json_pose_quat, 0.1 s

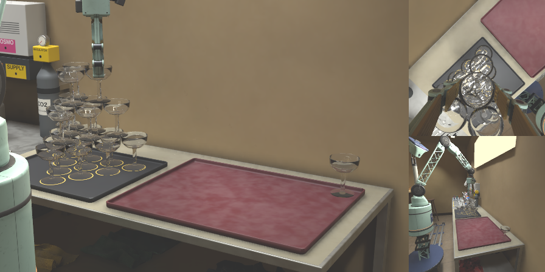R 709 109 1108, 0 0 -100, -84 -55 0, 81. Base. Camera -1003 -1030 1459, 88 40 -27, 42 -91 1
{"arm": {"position": [0.709, 0.109, 1.108], "rotation": [0.000, 0.879, -0.477, -0.001], "gripper": 0.081}, "base": [0.000, 0.000, 0.000]}

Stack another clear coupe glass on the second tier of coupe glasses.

{"arm": {"gripper": 0.106}}
